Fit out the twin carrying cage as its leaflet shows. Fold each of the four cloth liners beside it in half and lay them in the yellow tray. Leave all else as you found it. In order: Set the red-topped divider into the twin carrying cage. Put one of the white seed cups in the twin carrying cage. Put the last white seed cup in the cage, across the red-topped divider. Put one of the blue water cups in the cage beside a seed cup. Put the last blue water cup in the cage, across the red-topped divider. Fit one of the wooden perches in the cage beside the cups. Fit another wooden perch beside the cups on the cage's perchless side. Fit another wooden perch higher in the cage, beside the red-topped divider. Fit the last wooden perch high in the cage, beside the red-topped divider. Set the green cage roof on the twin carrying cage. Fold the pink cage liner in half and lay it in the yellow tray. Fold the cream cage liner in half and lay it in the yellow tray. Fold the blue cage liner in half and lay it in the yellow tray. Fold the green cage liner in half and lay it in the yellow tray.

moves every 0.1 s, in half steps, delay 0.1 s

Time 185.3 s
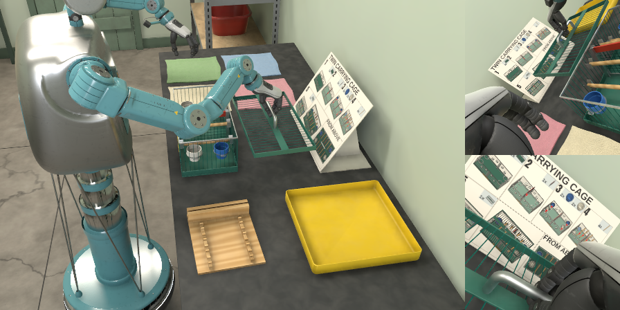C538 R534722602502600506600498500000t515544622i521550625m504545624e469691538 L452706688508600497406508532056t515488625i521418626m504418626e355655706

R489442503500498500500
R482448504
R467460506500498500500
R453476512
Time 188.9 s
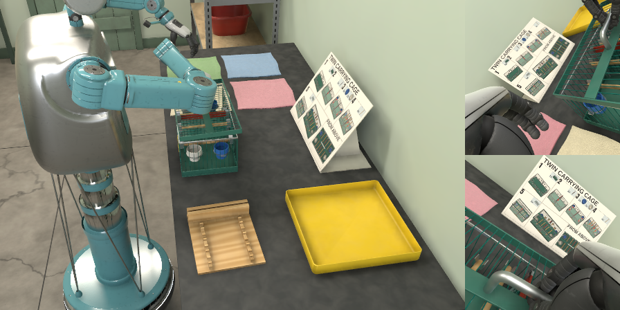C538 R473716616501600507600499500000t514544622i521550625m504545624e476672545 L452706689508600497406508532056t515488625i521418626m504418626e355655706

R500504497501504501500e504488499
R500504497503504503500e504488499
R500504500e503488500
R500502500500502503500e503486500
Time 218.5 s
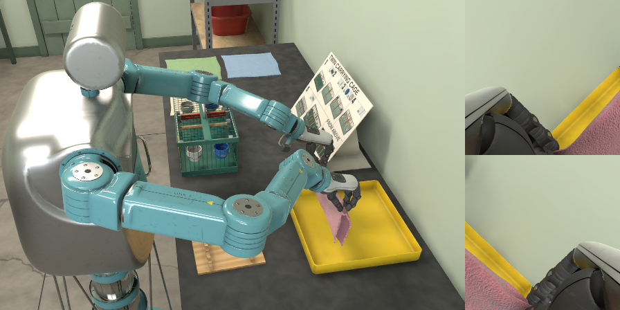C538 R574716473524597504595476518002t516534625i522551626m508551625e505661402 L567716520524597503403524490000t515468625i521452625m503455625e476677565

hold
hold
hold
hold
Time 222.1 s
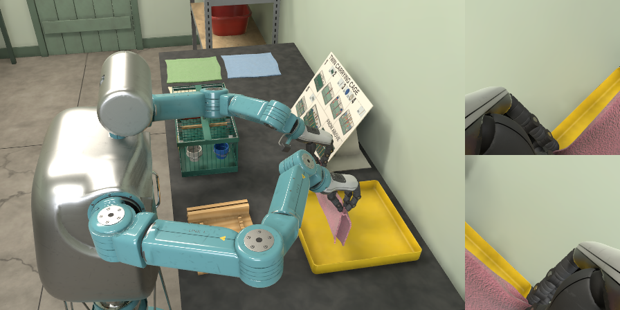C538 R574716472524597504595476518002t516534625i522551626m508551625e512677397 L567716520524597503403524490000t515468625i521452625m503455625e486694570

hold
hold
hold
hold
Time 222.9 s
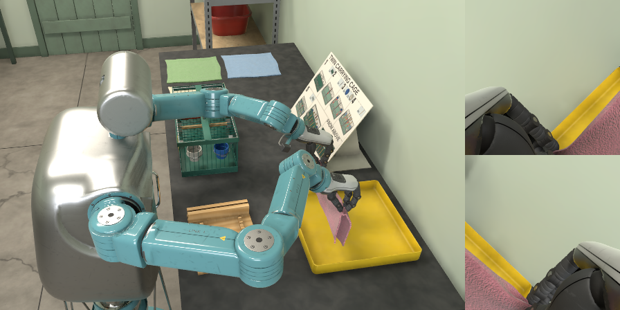C538 R574716472524597504595476518002t516534625i522551626m508551625e512677397 L567716520524597503403524490000t515468625i521452625m503455625e486693571

L500498500e500446514
Le500448508
R500500500 Le498448507
Le498456504
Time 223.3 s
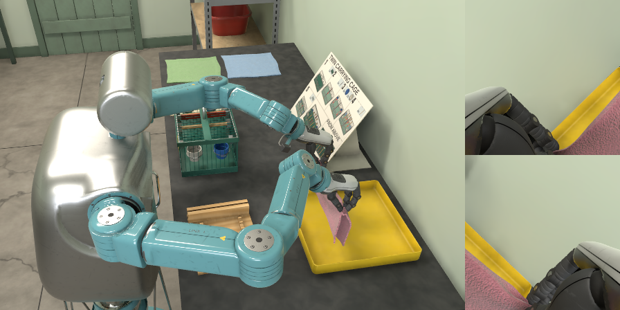C538 R574716472524597504595476518002t516534625i522551626m508551625e512677397 L567716520524597503403524490000t515468625i521452625m503455625e486682573

hold
hold
hold
hold
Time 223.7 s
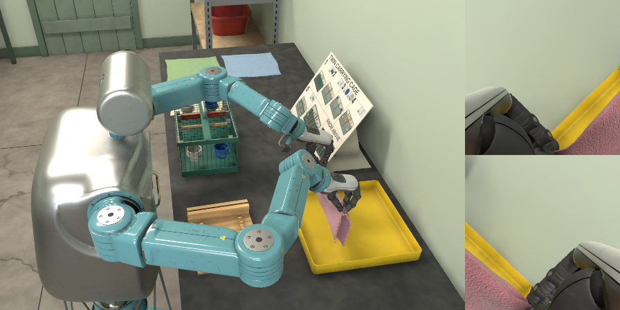C538 R574716473524597504595476518002t516534625i522551626m508551625e512677397 L567716520524597503403524490000t515468625i521452625m503455625e485679573

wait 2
R507502502500500497500 L507502502500500497500
R518506505500500494500 L518506505500500494500
R535512508502500490500i496474486 L535512508502500490500
R551516510503500486500 L549516511502500484500
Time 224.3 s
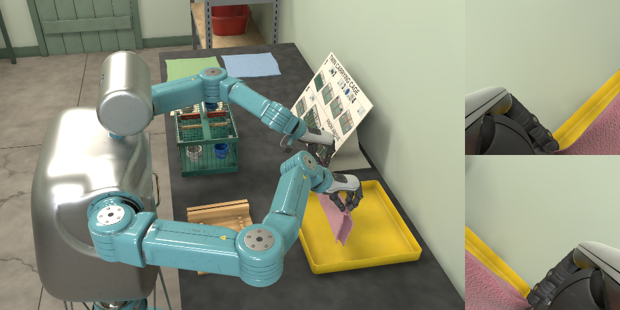C538 R578717474527596505595472518002t516534625i522551626m508551625e512678399 L571717521528596503404528490000t515468625i521452625m503455625e486680573

R562518513505500482500 L560520514502500482500e509518483
R566520514505500479500 L566522514502500479500e510520479
R569522515503500477500 L567522516502500479500e512524475
R569522515503498477500 L569524515502500479500e512528472
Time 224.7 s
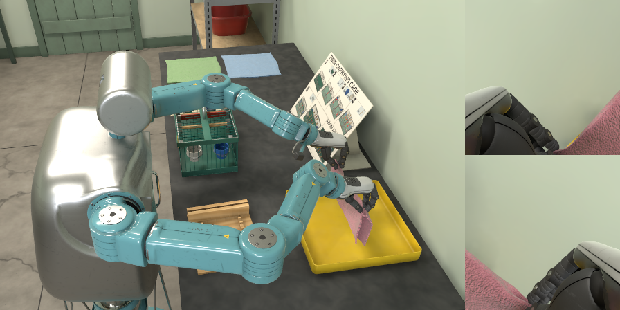C538 R590720476538592507591461517002t516535625i522552626m509552626e513682403 L583721523539592505408539490000t515467625i521452625m503455625e487683570

R570522516503498477500 L570522516501498477500
R572522515503500477500 L570522516502498476500
R572520515506500478500 L570520516502500476500
R569520515505500479500 L567522516502500479500
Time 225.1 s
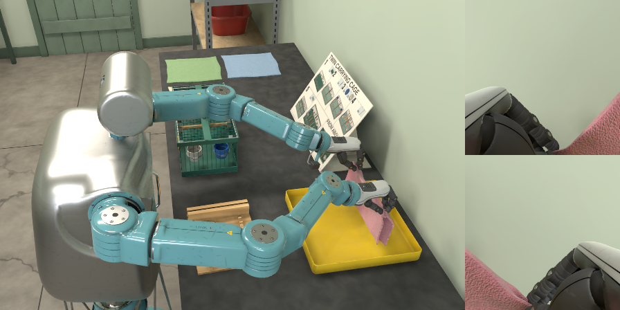C538 R605725479551585509584448516002t516535625i522552626m509552626e514688412 L598725527552585506416553490000t515467625i521452625m503455625e490690563

R556524513503500483500 L555528511502500484500
R542528510502500487500 L541530508500500489500
R527530505 L527530505
R517528503 L517528503
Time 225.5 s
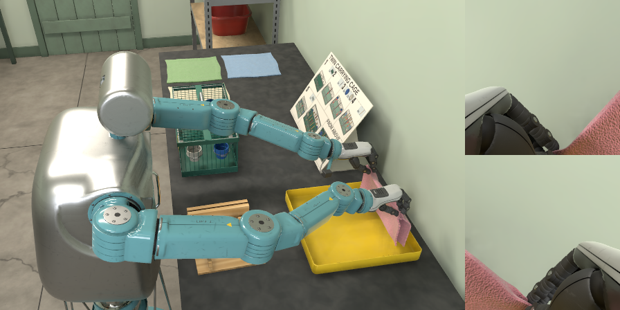C538 R616730482560580511578439515002t516535625i522552626m509552626e513695426 L609730529560579507421561491000t515467625i521452625m503455625e493695551

R511522500 L511522500
R508518500 L508518500
R506510500500500497500
R501504501 L501504501501498499500
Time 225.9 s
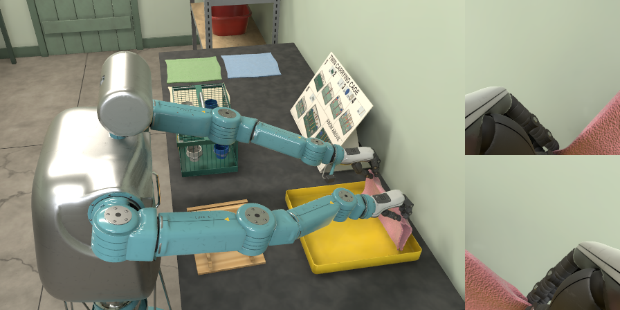C538 R618735482560579511578439515002t516536625i522552626m509552626e510698435 L611735529561579507421561491000t515467625i521452625m503455625e494698541

hold
hold
hold
hold
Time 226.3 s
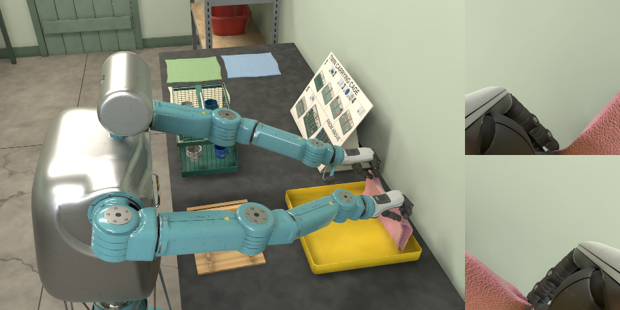C538 R618735482561579511577438515002t516536625i522552626m509552626e510698435 L611735530561579508422561491000t515467625i521452625m503455625e494698541

hold
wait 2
R493502498 L493502498
R484502498 L484502498
R480504497500500503500e508496456 L479504498499502501500
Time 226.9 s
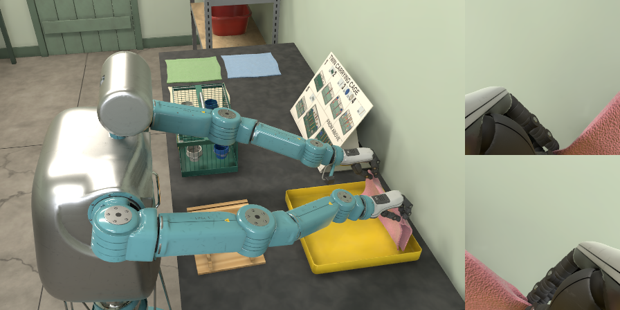C538 R617735482561579511577438515002t516536625i522552626m509552626e510698434 L610735529561579508422561491000t515467625i521452625m503455625e493698542

R477506497 L477506497
R475508497500500503500 L475510497500500503500e493500537
R475510497500500503500 L473512495500500503500
R475512497500500503500 L475512497498500504500
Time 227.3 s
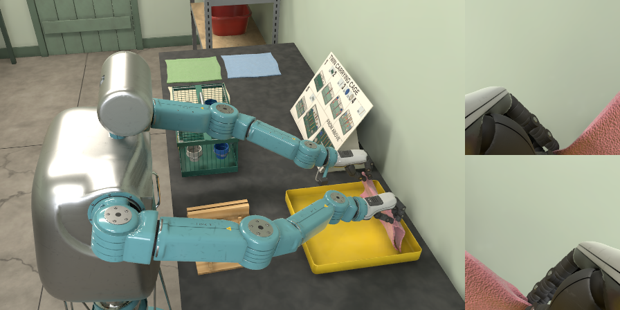C538 R612737481559580511579440515002t516535625i522552626m509552626e512698423 L605737529560580507421560491000t515467625i521452625m503455625e491699553

R475516497498500504500 L475514497500500506500
R476518495500500506500 L476516495500500506500
R477518497500500506500 L477518497500500506500
R477518497498500504500 L477520497500500506500
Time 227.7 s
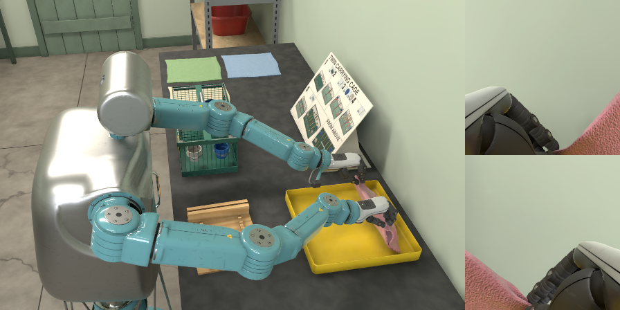C538 R607740480556582511581443515002t516535625i522552626m509552626e512700418 L599740528557582507418557490000t515467625i521452625m503455625e490701558

R476518498497500506500 L477518497500500506500
R477520497498500507500 L477518497498500507500
R477520497498500507500 L477520497498500507500
R477520497498498507500e500498486 L477522497498500507500
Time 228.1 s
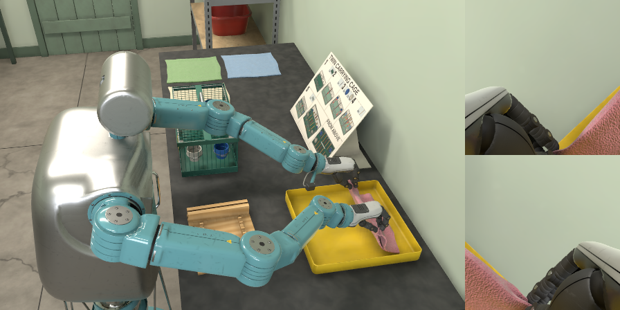C538 R602745480552585510583447516002t516535625i522552626m509552626e512701415 L594745527553585506416553490000t515467625i521452625m503455625e488702561

R480520497498500507500 L479522495498500507500
R480520497500500508500 L480520499500500508500
R479524498500500508500 L480520499500500508500
R480522497498500507500 L480522497500500508500
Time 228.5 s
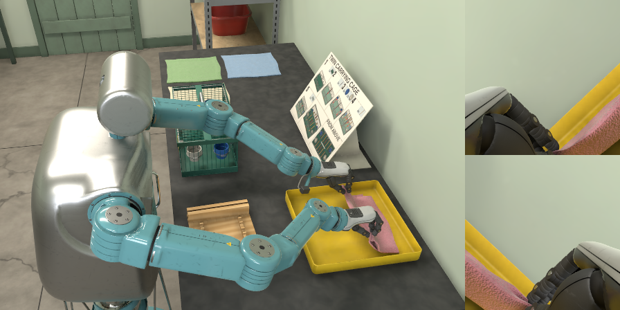C538 R597749479548587509586451516002t516535625i522552626m509552626e511701413 L590749527548587506413548490000t515467625i521452625m503455625e487703563

R480522497498500507500 L479522495498500507500e498500507
R480520497498500507500 L480522497498500507500
R483520497498500507500 L482520498500500506500
R484518498500500506500 L484518498500500506500
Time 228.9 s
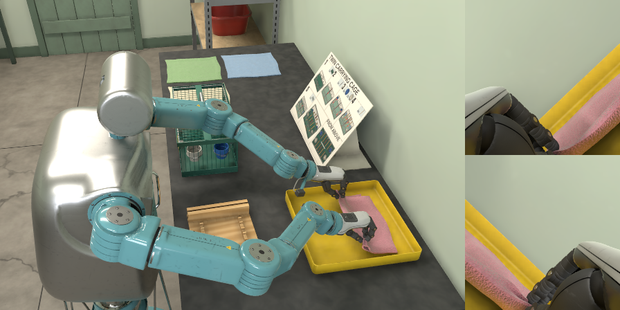C538 R593753478543590508588456517002t516535625i522552626m509552626e511703411 L586754526544590505411544489000t515468625i521452625m503455625e486704564

R484518498498500504500 L486518497
R484518498498500504500 L487518498500500503500
R487516498 L487516498500500503500
R489514497500500503500 L487514498498500504500
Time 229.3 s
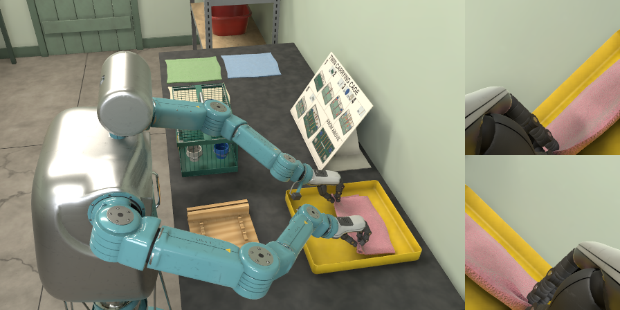C538 R590757478541591507589458517002t516535625i522552626m509552626e510704410 L583757525542591505410542489000t515468625i521452625m503455625e485705565

R490512498 L489512497
R494508500 L494508500
R497504500 L499504501501500501500
hold
